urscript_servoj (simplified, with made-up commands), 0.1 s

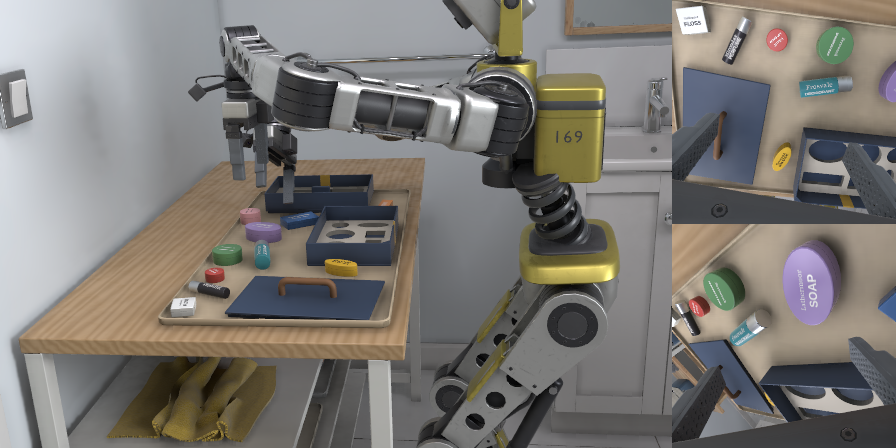R joints 66 25 -54 77 -89 90 -127, 506 -52 111, -12 55 -83, -17 -83 -53, 110. L joints 105 35 -89 89 -78 100 -124, 474 153 216, 0 0 -100, 0 -100 0, 110. Torso joints 352. Base. Camera -18 1411 534, 25 -92 -31, -97 -25 -5
right: servoj([1.1494, 0.4338, -0.9349, 1.3418, -1.5479, 1.5705, -2.2181])
right: rq_move(0)
left: servoj([1.8266, 0.6052, -1.5459, 1.5562, -1.3615, 1.7429, -2.1695])
left: rq_move(0)
set_torso([0.352])
set_base([0.000, 0.000, 0.0000])

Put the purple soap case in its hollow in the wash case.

right: servoj([1.2670, 0.3684, -1.0781, 1.2781, -1.5777, 1.6030, -2.1474])
set_base([0.000, 0.000, 0.0003])
